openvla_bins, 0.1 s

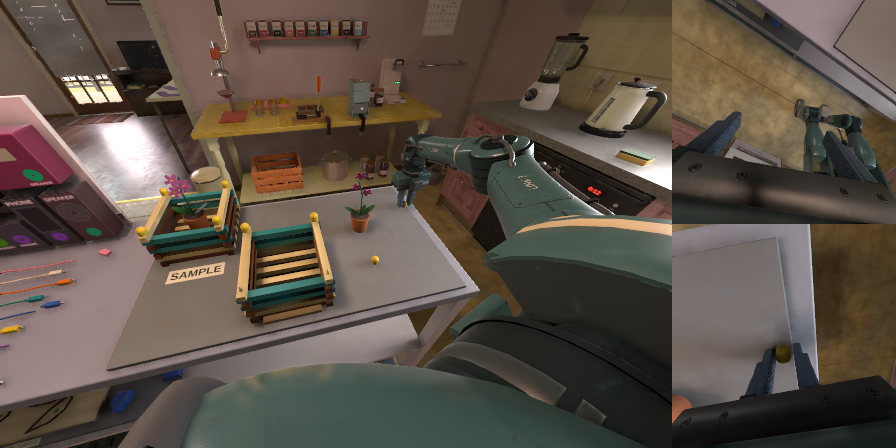R 242 -76 794, 0 73 68, 95 -21 22, 25. L -445 264 190, 0 74 68, 86 -35 38, 110. Base. Head -31 43. Camera 513, 0 -73 -68

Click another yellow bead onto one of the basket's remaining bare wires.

128 128 128 128 128 128 0 128 128 128 128 128 128 255 128 128 128 128 128
